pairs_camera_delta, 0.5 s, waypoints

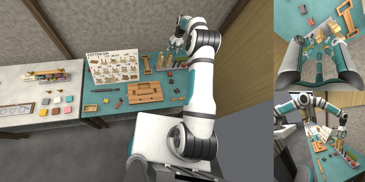R 296 -330 984, 0 44 90, -13 -89 44, 39, tips 0 -30 147, 25 -8 147, 15 21 147, -15 21 147, -24 -8 147. Base. Camera 1797, 0 -43 -90

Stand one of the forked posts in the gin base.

position x=-2 y=-3 z=+4 rotation rx=+0.4 ry=-0.1 rz=+0.0 grip=-28 thumb thumb_x=+0 thumb_y=+16 thumb_z=-6 index index_x=-19 index_y=+7 index_z=-9 middle middle_x=-12 middle_y=-16 middle_z=-9 ring ring_x=+12 ring_y=-16 ring_z=-9 little little_x=+20 little_y=+6 little_z=-10 | base forward=+0 left=+0 turn_left=+0.0
